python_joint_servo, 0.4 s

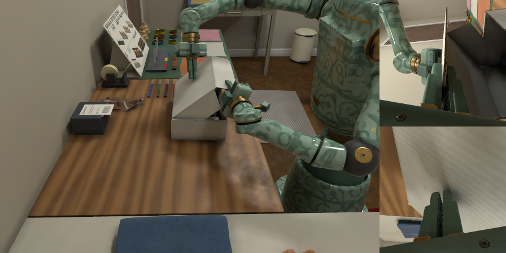R joints 111 10 -120 49 -55 75 71, 638 -33 171, -4 50 -87, -94 -32 -14, 3. L joints 39 41 -34 98 -60 57 -26, 519 100 198, 18 -98 6, 35 1 -94, 5. Torso joints 269. Base. Camera 646 996 648, 0 -82 -57, -100 0 0
right.servo_j([1.929, 0.173, -2.091, 0.856, -0.967, 1.315, 1.235])
right.gripper.move(0.003)
left.servo_j([0.674, 0.708, -0.593, 1.703, -1.055, 0.994, -0.451])
left.gripper.move(0.005)
torso.move(0.269)
base.move(0.000, 0.000, 0.000)

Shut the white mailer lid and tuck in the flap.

right.servo_j([1.930, 0.178, -2.090, 0.873, -0.967, 1.305, 1.245])
right.gripper.move(0.007)
left.servo_j([0.645, 0.670, -0.559, 1.673, -1.050, 1.025, -0.613])
left.gripper.move(0.006)
